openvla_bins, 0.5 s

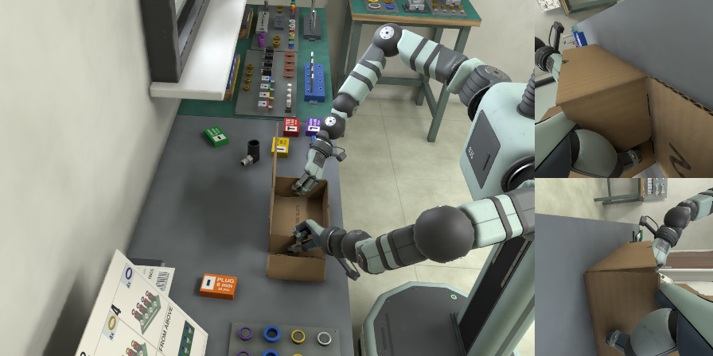R 87 34 1349, -62 69 37, 4 50 -87, 3, tips 11 29 103, 18 44 105, 7 45 106, -10 47 102. L 56 164 1192, -84 40 37, -3 64 -77, 0, tips 13 -32 104, 14 -48 104, 6 -38 53, -8 -36 47. Base. Camera 936, 3 -75 -66

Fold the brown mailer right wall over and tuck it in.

128 128 128 128 128 128 1 128 128 128 128 128 128 128 128 128 128 128 128 123 131 131 129 122 135 0 128 128 127 128 131 128 128 128 128 128 128 128 128 128 128
